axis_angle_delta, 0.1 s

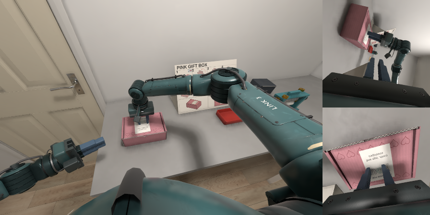R 515 -4 85, 8 0 -100, 0 100 0, 31. L 379 157 162, 43 -89 -13, 7 -12 99, 12. Base. Head -11 43. Camera 109 -16 553, 72 -14 -68, -20 -98 0

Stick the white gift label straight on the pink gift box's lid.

right position: -0.2 0.0 0.0; rotation: 0.54 0.81 0.23 0.3; gripper: 3.1
left position: 0.1 0.0 0.0; rotation: -0.09 0.99 0.12 0.1
base: 0.0 0.0 0.0
